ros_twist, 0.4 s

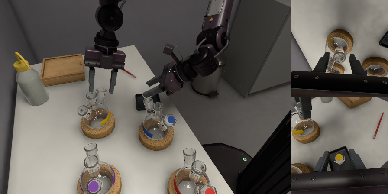R 429 99 75, 75 16 -65, 20 -98 0, 50. L 540 213 126, 0 42 -91, -77 -58 -27, 50. Camera 237 575 542, 28 -65 -70, -92 -40 1

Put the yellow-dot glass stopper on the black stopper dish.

right_twist: {linear: {x: -0.035, y: -0.035, z: 0.157}, angular: {x: 0.00, y: 0.00, z: 0.00}}
right_gripper: {position: 0.050}
left_twist: {linear: {x: 0.000, y: -0.047, z: 0.150}, angular: {x: 0.00, y: 0.00, z: 0.00}}
left_gripper: {position: 0.050}
